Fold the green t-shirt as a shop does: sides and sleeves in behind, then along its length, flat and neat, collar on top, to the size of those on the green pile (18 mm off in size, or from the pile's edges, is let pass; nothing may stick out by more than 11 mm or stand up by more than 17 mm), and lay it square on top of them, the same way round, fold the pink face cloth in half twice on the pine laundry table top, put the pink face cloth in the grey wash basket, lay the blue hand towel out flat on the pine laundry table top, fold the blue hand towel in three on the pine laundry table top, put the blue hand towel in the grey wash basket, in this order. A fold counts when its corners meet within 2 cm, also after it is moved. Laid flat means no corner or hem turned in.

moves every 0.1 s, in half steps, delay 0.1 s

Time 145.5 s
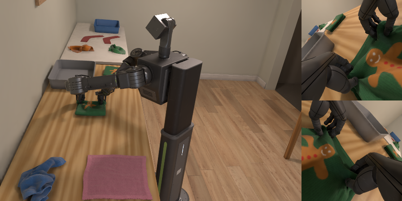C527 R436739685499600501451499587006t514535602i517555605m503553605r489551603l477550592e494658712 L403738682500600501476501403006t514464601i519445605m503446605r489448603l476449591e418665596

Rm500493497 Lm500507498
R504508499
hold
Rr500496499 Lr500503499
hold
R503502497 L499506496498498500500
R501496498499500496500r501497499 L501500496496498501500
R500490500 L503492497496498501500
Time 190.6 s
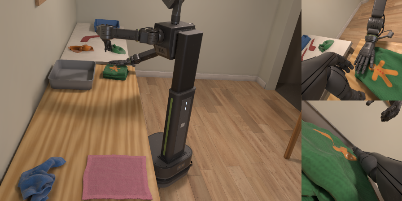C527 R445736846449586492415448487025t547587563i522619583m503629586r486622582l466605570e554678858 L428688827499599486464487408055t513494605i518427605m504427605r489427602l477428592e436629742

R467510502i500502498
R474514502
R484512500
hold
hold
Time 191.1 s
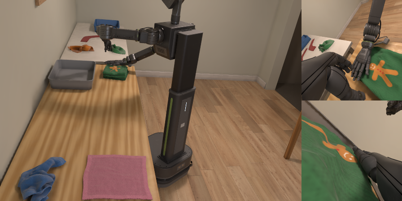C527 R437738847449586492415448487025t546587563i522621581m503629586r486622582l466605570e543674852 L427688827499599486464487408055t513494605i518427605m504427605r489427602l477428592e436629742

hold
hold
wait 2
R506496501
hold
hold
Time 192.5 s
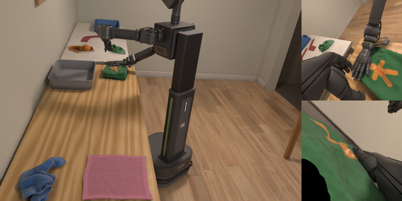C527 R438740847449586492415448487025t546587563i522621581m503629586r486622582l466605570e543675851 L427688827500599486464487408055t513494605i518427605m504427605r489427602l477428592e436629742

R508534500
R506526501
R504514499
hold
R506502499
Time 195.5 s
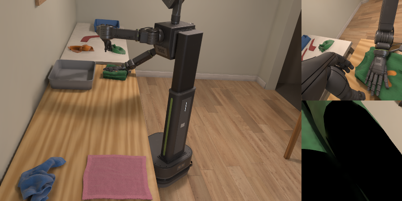C527 R438746828451586488417449478025t546588562i522621581m504629586r486622582l466605570e538677842 L428688826499599486464487408055t513494605i518427605m504427605r489427602l477428592e436629742

Rt500499501i500500499
Ri501500499l500499501
Ri501500499
R506496499i501500499l500498501
R506482499t501500500i500500498l500498501
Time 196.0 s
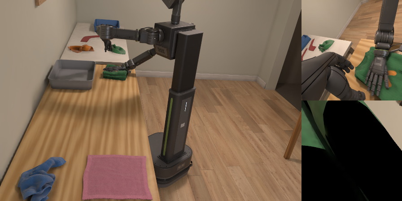C527 R438746828451587488416450478025t546587563i522620583m504629586r486622582l466604571e538677842 L428688827499599486464487408055t513494605i518427605m504427605r489427602l477428592e436629742

R506472501i500500498l500498501
R504464501i500500497l500498501
R504462499i500500499l500500501
R505462495i500501498l500501500
R504466483499498502500
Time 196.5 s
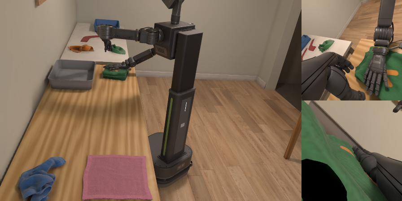C527 R438740828451586488417449478024t547587563i522619583m504629586r486622582l467602572e542677847 L427689827500599486464487408055t513494605i518427605m504427605r489427602l477428592e436629742

R504470464499496502500
R502476446499494502500
R501484436499492502500
R501496434499492502500
R501508436498494500500
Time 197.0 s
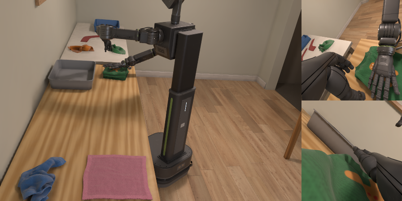C527 R438735818450585485418448475025t547587563i522620582m504629586r486622582l467603572e544679848 L427688827500599486464487408055t513494605i518427605m504427605r489427602l477428592e436629742

R503518450498494500500
R503526469
R503530487
R503534495
R503536497
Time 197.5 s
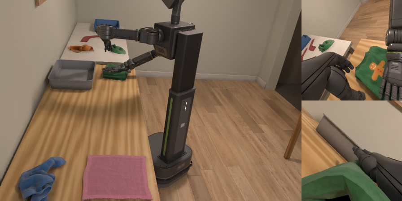C527 R437741810451585483419448473025t547587563i522620582m504629586r486622582l467603572e542681841 L427688827500599486464487408055t513494605i518427605m504427605r489427602l477428592e436629742

R504534499
R504524499
hold
Rt499500500
hold
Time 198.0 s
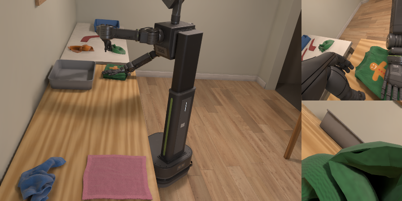C527 R437746810451586483419448473025t547587563i522620582m504629586r486622582l467603572e538680836 L428688827499599486464487408055t513494605i518427605m504427605r489427602l477428592e436629742

hold
R504488499
R504474499
R504464501t501500499
R506460501
R514462499
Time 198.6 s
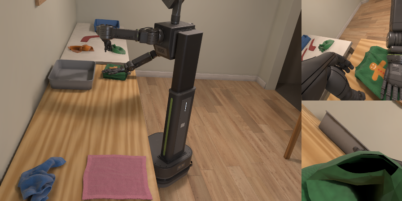C527 R437743810451586483419448473025t546587563i522620582m504629586r486622582l467603572e540681839 L427689827500599486464487408055t513494605i518427605m504427605r489427602l477428592e436629742

R525466500500498502500t500500501
R545472500501496504500t500500501
R560478500499494504500
R566488501499494504500
R562496502499494504500t501500500
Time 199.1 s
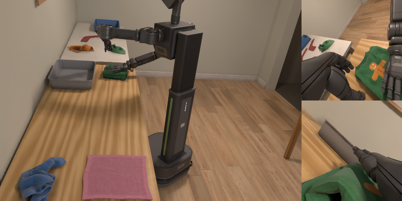C527 R444736810450585482420447471025t547587563i522620582m504629586r486622582l467603572e550685846 L427688827500599486464487408055t513494605i518427605m504427605r489427602l477428592e436629742

R553506500499494502500
R545510500499494502500
R539514499
R533514500499496502500t499501500
R523510501
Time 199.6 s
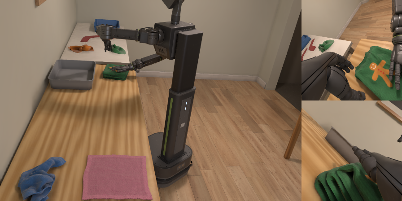C527 R455737810449584480423445468025t548587563i522620582m504629586r486622582l467603572e560688851 L427688827500599486464487408055t513494605i518427605m504427605r489427602l477428592e436629742

hold
hold
hold
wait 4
R502500501
hold
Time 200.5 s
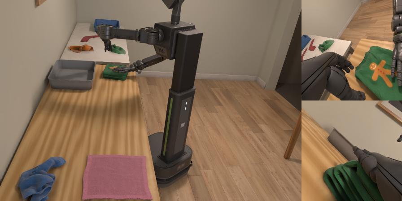C527 R458739810449583479423444468025t547587562i522620582m504629586r486622582l467603572e562688852 L427688827499599486464487408055t513494605i518427605m504427605r489427602l477428592e436629742

hold
R502498500
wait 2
R502506501
R501514504501500498500
R501522504
R502526501
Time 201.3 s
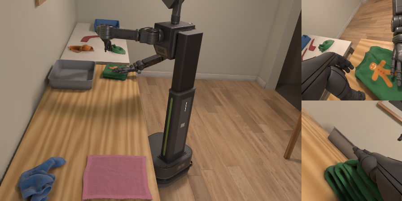C527 R457740810449583479423445468025t547587562i522620582m504629586r486622582l467603572e561688851 L427688827499599486464487408055t513494605i518427605m504427605r489427602l477428592e436629742

R502528501
R502524501
R502516501
Rt499500500
hold
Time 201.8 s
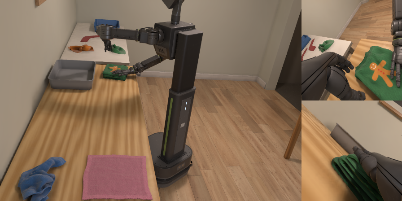C527 R457746811450584479423446467025t547587562i522620582m504629586r486622582l467603572e559688850 L427688827499599486464487408055t513494605i518427605m504427605r489427602l477428592e436629742

hold
hold
R501486498t501500500
R501472498
R504464499
R504462501
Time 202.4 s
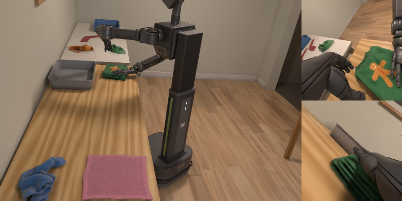C527 R457744811450584479423446467025t547587562i522620582m504629586r486622582l467603572e560688850 L427689827500599486464487408055t513494605i518427605m504427605r489427602l477428592e436629742

R503466505
R501468514500502500500
R502474533500504500500
R502478551500508500500
R502486561498508500500
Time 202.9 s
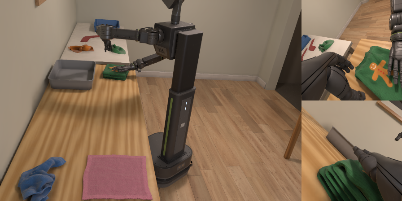C527 R457737813450584480422446468025t547587562i522620582m504629586r486622582l467603572e562686854 L427688827500599486464487408055t513494605i518427605m504427605r489427602l477428592e436629742

R504494567500510500500
R503504565500510500500
R502512561500510500500
R502520543
R502526524500504500500
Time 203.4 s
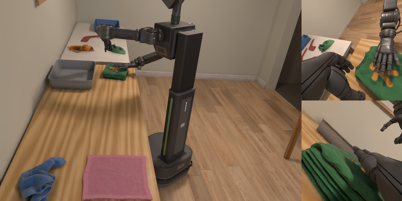C527 R457736828449584483420446474025t547587562i522620582m504629586r486622582l467603572e564683859 L427688827499599486464487408055t513494605i518427605m504427605r489427602l477428592e436629742

R502532510
R502536501
R504536499
R504530499
R504518499
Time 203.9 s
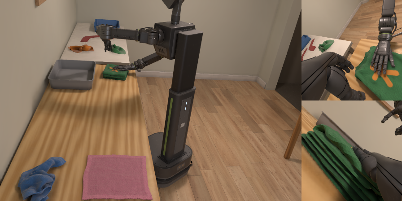C527 R457744831448584484419446476025t547587562i522620582m504629586r486622582l467603572e562683857 L427688827499599486464487408055t513494605i518427605m504427605r489427602l477428592e436629742

hold
R504504499
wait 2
Rl500501500
R502500500
R504486499
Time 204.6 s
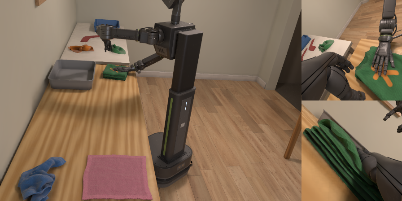C527 R457746831448584484419446476024t546588562i522620582m504629586r486622581l467603571e561684856 L427688827499599486464487408055t513494605i518427605m504427605r489427602l477428592e436629742

R504464499t500499501r499499501
R508446500l499500500
R513436501t501499501
R521436509501500498500t501500500
R527440520503502493500r501500500l500500499
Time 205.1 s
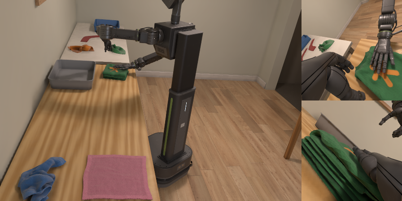C527 R458738831449584484419446476025t546587563i522620582m504629586r485621582l466604571e565683860 L427689827500599486464487408055t513494605i518427605m504427605r489427602l477428592e436629742

R539442542505506485500
R550446564507508476500
R558444579507510470500l500501499
R559444583508512465500e526404574
R557444577506512466500l500501499e518398566
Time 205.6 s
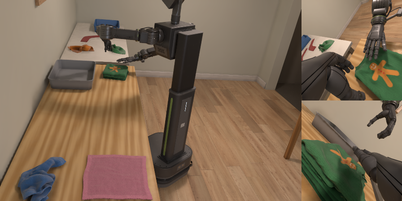C527 R467726842460591490412458478025t547587563i522620582m504629586r486621582l466603572e574674872 L427688827500599486464487408055t513494605i518427605m504427605r489427602l477428592e436629742

R553446568507512468500l500501498e515402554
R548448556505510470500e510414541
R542450548504510472500
R536456539502508475500l500501499
R531460534503506479500l500501499
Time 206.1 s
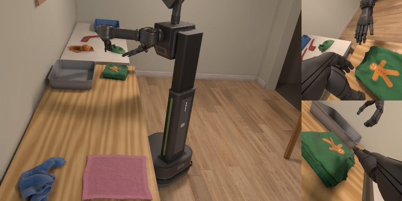C527 R479714857482598497403482485025t547587563i522620582m504629586r486621582l466603572e578654883 L428688827499599486464487408055t513494605i518427605m504427605r489427602l477428592e436629742

R522472524502504483500
R513484511l500501498
hold
hold
Rl500501499
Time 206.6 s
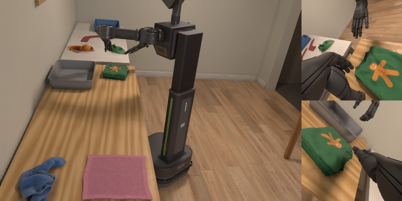C527 R484709862493600499401493488025t547587563i522620582m504629586r486621582l467603572e579647885 L428688827499599486464487408055t513494605i518427605m504427605r489427602l477428592e436629742

Rl500501499
hold
Rl499501498
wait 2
Rl500501499 L520498499
Rl500501499 L539498499
L557498499
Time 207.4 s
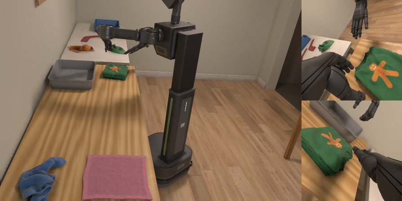C527 R484709862493600499401493488025t547587563i522620582m504629586r486621582l466603572e579647885 L429688827499599486464487408055t513494605i518427605m504427605r489427602l477428592e436629741

R501498498l500501498 L567498498
L567498498
L557498499
Rl500501499 L536500498
Rl500501499
